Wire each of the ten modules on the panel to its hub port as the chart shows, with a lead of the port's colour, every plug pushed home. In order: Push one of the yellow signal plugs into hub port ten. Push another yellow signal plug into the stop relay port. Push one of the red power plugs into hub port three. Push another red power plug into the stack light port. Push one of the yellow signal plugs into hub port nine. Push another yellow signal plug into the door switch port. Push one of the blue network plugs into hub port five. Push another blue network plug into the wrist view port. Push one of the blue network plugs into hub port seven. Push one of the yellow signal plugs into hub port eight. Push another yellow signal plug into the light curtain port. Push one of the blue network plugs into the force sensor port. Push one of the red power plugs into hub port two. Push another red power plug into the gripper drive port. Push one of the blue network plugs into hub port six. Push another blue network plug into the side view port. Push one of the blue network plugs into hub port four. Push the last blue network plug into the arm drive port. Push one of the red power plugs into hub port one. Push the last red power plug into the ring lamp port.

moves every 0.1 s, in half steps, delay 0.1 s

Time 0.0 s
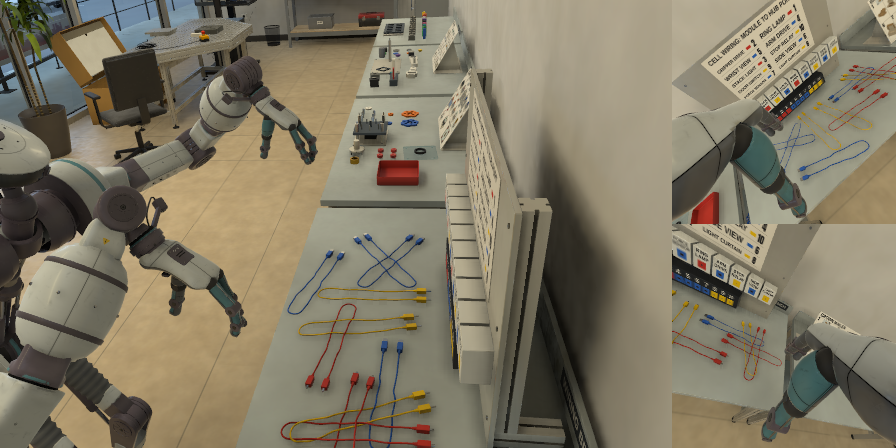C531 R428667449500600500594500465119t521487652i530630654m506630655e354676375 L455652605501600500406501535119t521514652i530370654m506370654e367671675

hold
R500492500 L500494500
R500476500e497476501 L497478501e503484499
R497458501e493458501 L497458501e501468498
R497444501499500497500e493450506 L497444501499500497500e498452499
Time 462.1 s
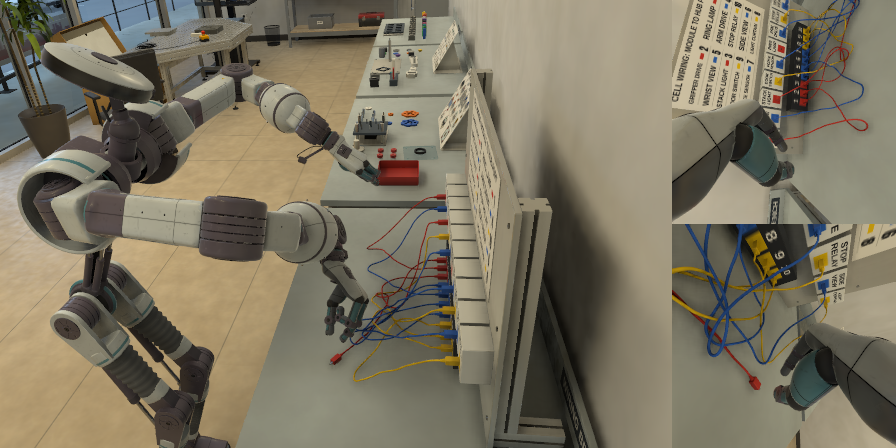C531 R487729502462576448576494435010t521537653i523579655m509555592e446627458 L516692639554576536439506579009t521463653i523421655m509446593e402632729

hold
hold
R500500500
hold
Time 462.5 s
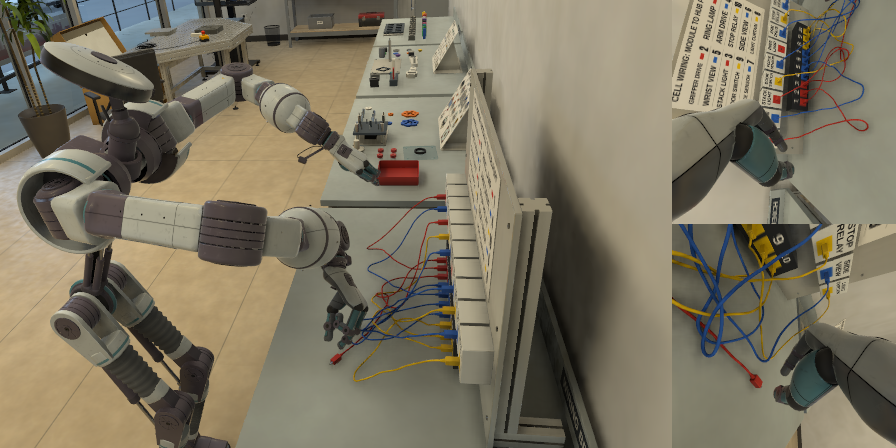C531 R486731500459576450573494432010t521537653i523579655m509555592e446628458 L516691639554576536439506579009t521463653i523421655m509446593e402632729

hold
hold
R500510500
R501522503
R500536504498498499500
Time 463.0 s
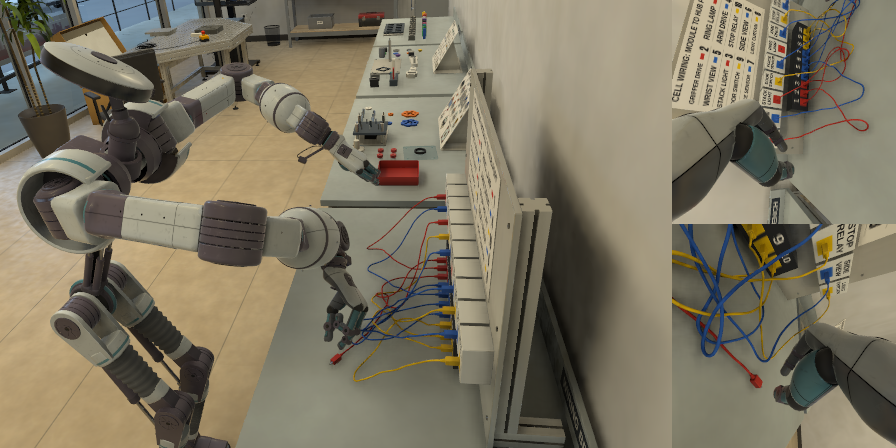C531 R486732500459577450573494432010t521537653i523579655m509555592e446629458 L516691639554576536439506579009t521463653i523421655m509446593e402632729

R501542503
R499544502500498500500e508522512
R499538502
R499526502
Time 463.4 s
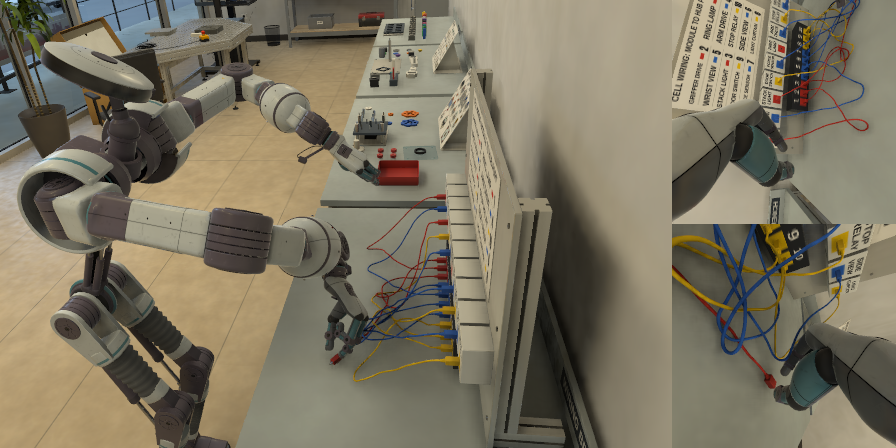C531 R486740500460576449574494433010t521537653i523579655m509555592e448634460 L516691639554576536439506579009t521463653i523421655m509446593e402632729

R500516500
hold
hold
hold
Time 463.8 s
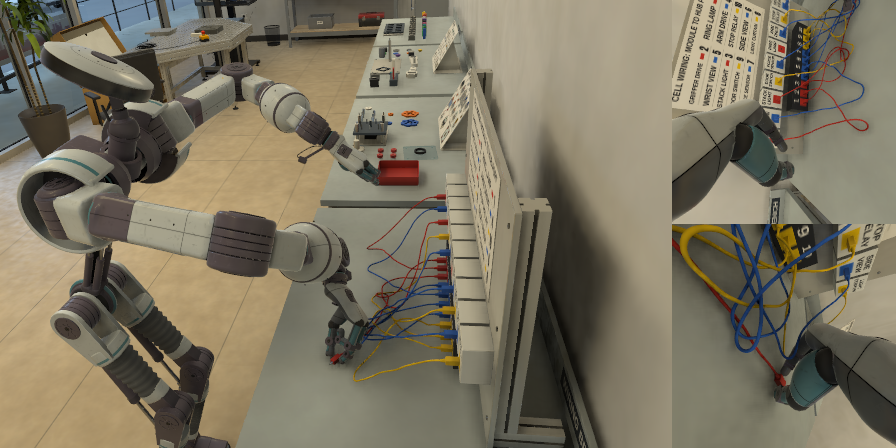C531 R486744500460576449574494433010t521537653i523579655m509555592e448636461 L516691639554576536439506579009t521463653i523421655m509446593e402632729

R500502500
hold
R500500500
Rt501500500
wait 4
Rt500501500
Rt500504500i500496500
Rt500505500i500495500
Rt500505500i501495500
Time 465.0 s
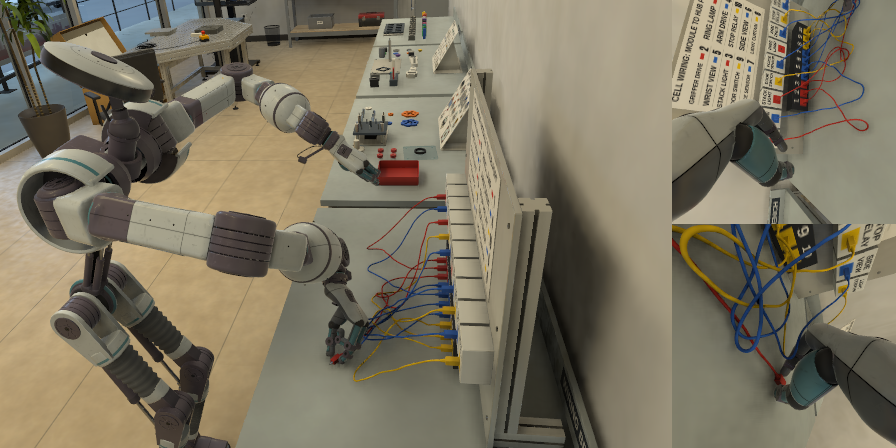C531 R486744500460576449574494433006t521539653i523577655m509555592e448636461 L516691639554576536439506579009t521463653i523421655m509446593e402632729

Rt500505500i501495500
Rt500501500i500498500
Rt501511497i502489497m500500498
Rt502520494i503480493m500499496
Rt502524492i504476491
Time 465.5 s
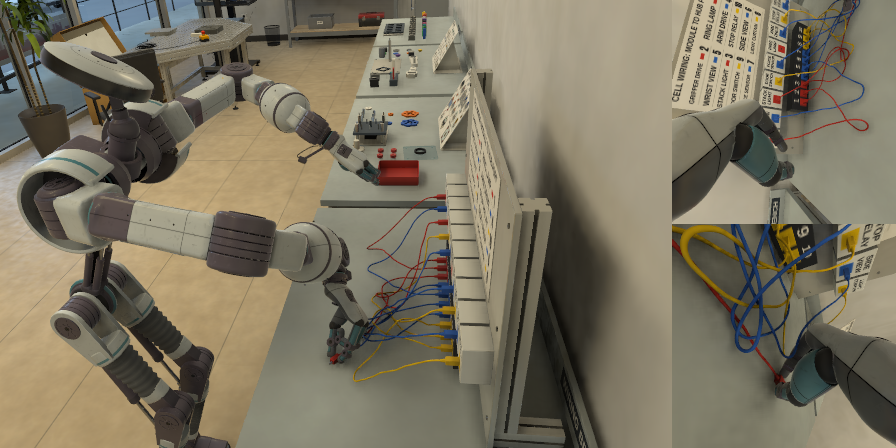C531 R486744500460576449574494433001t521542654i524574655m509555592e448636461 L516691639554576536439506579009t521463653i523421655m509446593e402632729

Rt503523492m500500496
Rm500500496
Rm500500496
Rm500500496
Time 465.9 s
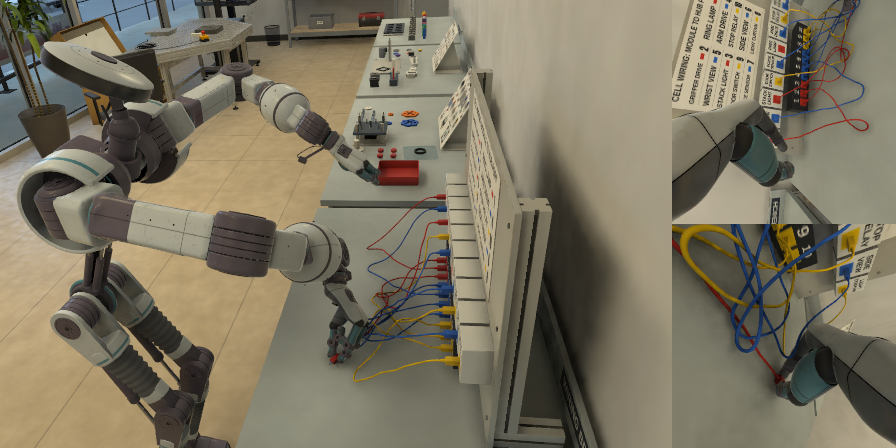C531 R486744500460576449574494433000t521544653i524573655m509554586e448636461 L516691639554576536439506579009t521463653i523421655m509446593e402632729

hold
R497498501m500500496
R492494503
R485488509500496500500
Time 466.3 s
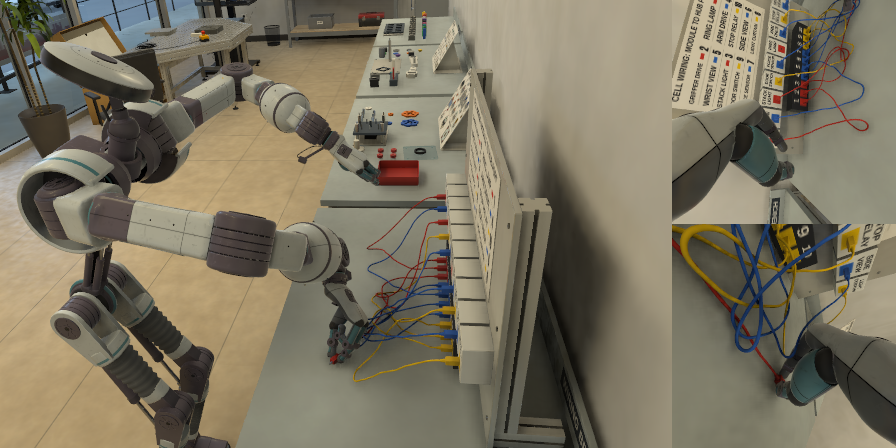C531 R486744500460576449574494433000t521544653i524573655m509554582e448636461 L516691639554576536439506579009t521463653i523421655m509446593e402632729

R477484518500494500500m500501498
R467482534500488500500
R460482550500480500500
R455482566500472500500e514482533
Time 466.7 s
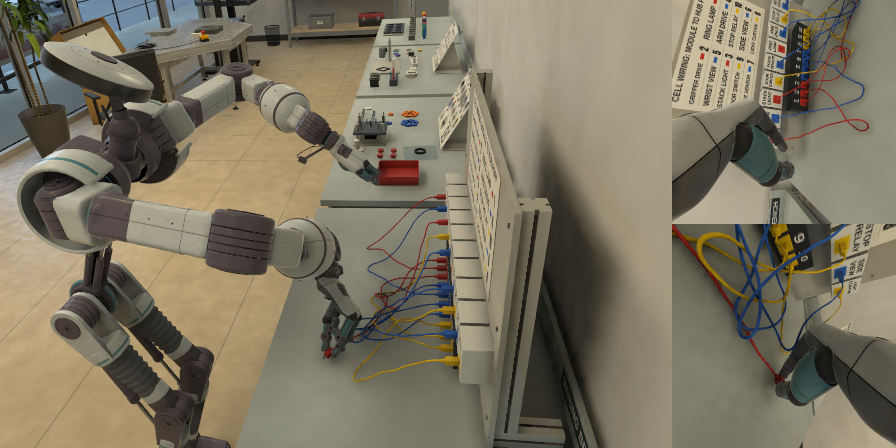C531 R481741504463577447577494437000t521544653i524573655m509555579e448635461 L516691639554576536439506579009t521463653i523421655m509446593e402632729

R455484576499466502500e519480541
R460484581499460502500e520480548
R463484578499456502500e518480548
R476476573500454500500e515470546
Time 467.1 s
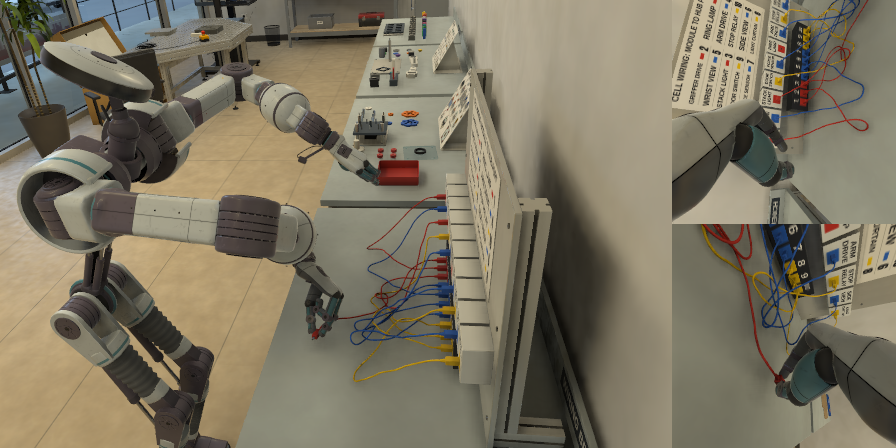C531 R472737519477576439591494458000t521544653i524573655m509555579e452631469 L516692639554576536439506579009t521463653i523421655m509446593e402632729

R489472569502452501500e510464542
R498466567502448501500e505452533
R506464564500446500500e501446522
R508464561500446500500e496448514
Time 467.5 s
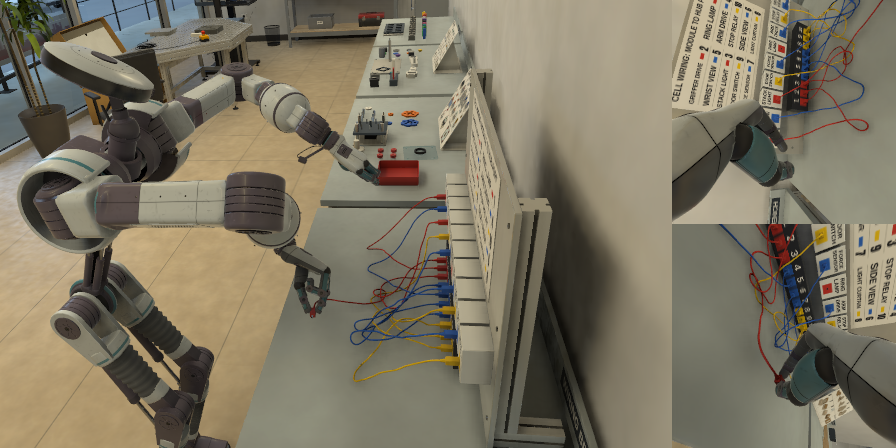C531 R470731534501576435600494493000t521544653i524573655m509555579e454623479 L516691639554576536439506579009t521463653i523421655m509446593e402632729

R511462560502444501500e490442509
R516460549502444501500e483438490
R525456537502444501500e473432468
R537452516502444501500e458448427
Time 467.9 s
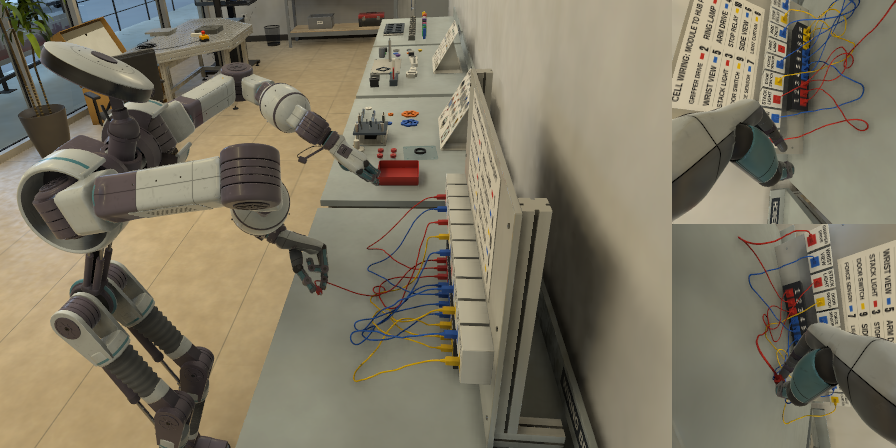C531 R473723547527576440594494534000t520544653i524573655m509555579e452611481 L516691639554576536439506579009t521463653i523421655m509446593e402632729

R552444497504444502500e440476375
R560446479504446502500e427500345
R564444469503448499500e418494356
R569440467503448499500e411502366
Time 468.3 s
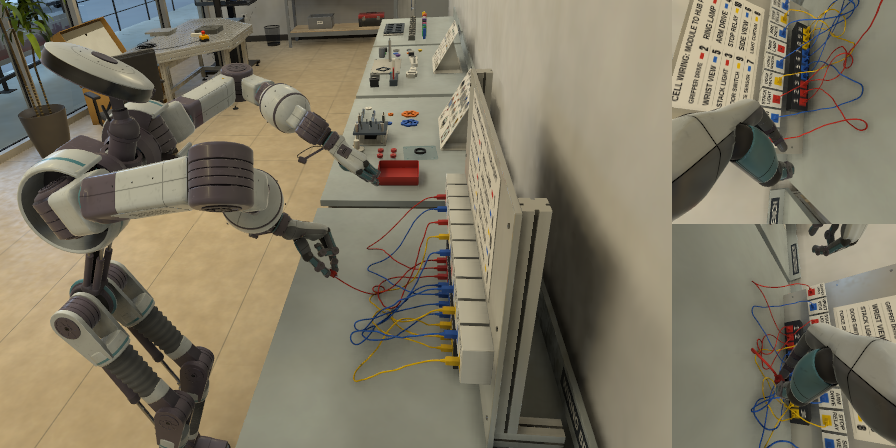C531 R483713549547576455573495568000t520544653i524573655m509555579e442604460 L516692640554576535439506579009t521463653i523421655m509446593e402632729

R571444468504448502500e409522370
R576450466504452502500e421510401
R582456464504458500500e444482449
R585474468503468499500e470472480
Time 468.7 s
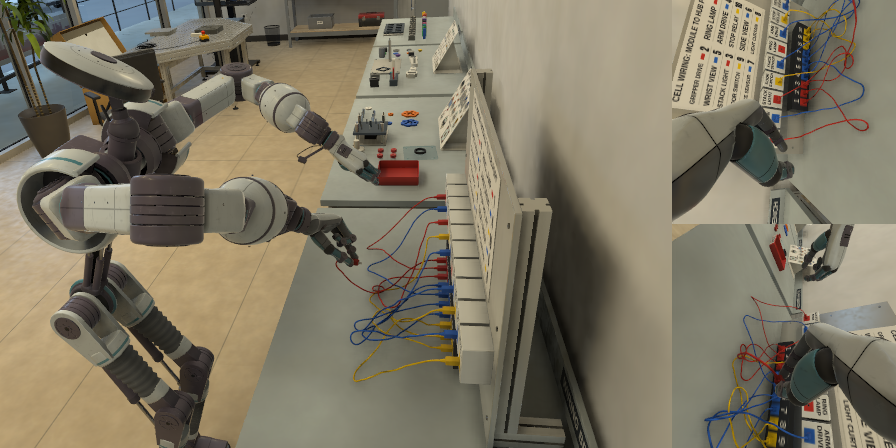C531 R499701544560576475543495590000t520544653i524573655m509555579e425604437 L516691639554576535439506579009t521463653i523421655m509446593e402631729

R588486469503476499500e491472505
R589498472502482501500e508476521
R590500475502486501500e519482530
R587502473502488501500
